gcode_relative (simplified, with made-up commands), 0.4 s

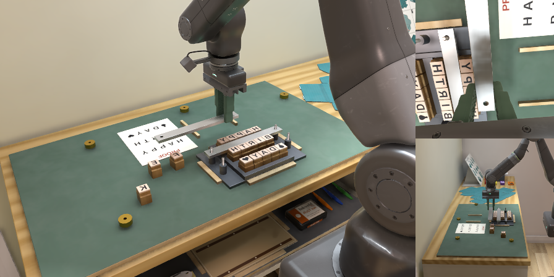R 535 -4 102, 0 0 -100, 100 2 0, 23. Base. Camera -143 423 528, 74 -42 -52, -51 -86 -3

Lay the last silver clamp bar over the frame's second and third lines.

G91 G1 X-66.8 Y-65.4 Z-2.4 A0.0 B0.0 C0.0 S0.1
